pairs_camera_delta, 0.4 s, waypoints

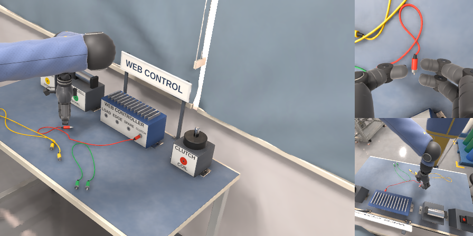R -489 7 1874, -13 84 53, -24 -54 81, 19, tips 0 -22 158, 15 20 160, -15 20 160. Camera 1925, 13 -84 -52

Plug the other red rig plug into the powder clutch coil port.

position x=-9 y=+39 z=+27 rotation rx=-0.6 ry=+1.6 rz=+1.0 thumb thumb_x=+0 thumb_y=+0 thumb_z=+0 index index_x=+0 index_y=+0 index_z=+1 middle middle_x=+0 middle_y=+0 middle_z=+1
